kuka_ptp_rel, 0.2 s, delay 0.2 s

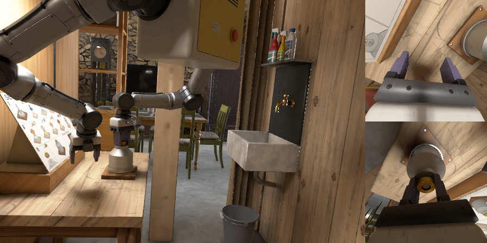R joints 34 30 -70 104 42 -89 63, 392 -111 145, 0 0 -100, -4 100 0, 35. L joints 58 28 -112 104 28 -59 -104, 398 69 111, 31 -15 -94, -42 -91 0, 73. Torso joints 581. Base. Camera -402 655 404, 54 -83 -14, -83 -55 7

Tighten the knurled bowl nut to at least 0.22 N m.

R: PTP_REL {A1 -3.99, A2 -2.32, A3 5.62, A4 -0.16, A5 -3.45, A6 -2.86, A7 21.73}
R: GRIP(0.0)
L: PTP_REL {A1 0.02, A2 0.06, A3 -0.02, A4 0.02, A5 0.00, A6 0.02, A7 -0.02}
L: GRIP(73.2)
